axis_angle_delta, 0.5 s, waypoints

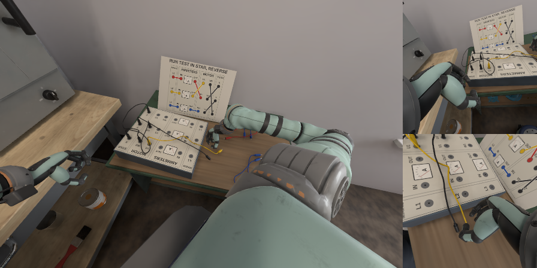R 285 -365 96, -26 46 -85, 84 -33 -44, 11, tips 15 23 91, 14 57 92, 5 36 62. L 417 19 225, -25 -40 -88, -85 53 0, 11, tips 14 -22 90, 14 -57 92, 6 -36 62. Base. Head -46 46. Camera 129 -60 606, 36 -50 -79, -71 -69 11

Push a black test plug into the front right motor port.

right position: -0.4 0.0 -1.8; rotation: -0.69 0.70 -0.18 1.0; gripper: 1.1; index: 0.0 0.0 0.0; middle: 0.0 0.0 0.0
left position: -0.1 0.0 0.0; gripper: 1.1; thumb: 0.0 0.0 0.0; index: 0.0 0.0 0.0; middle: 0.0 0.0 0.0
base: 0.0 0.0 0.0
head: 0.1 0.0
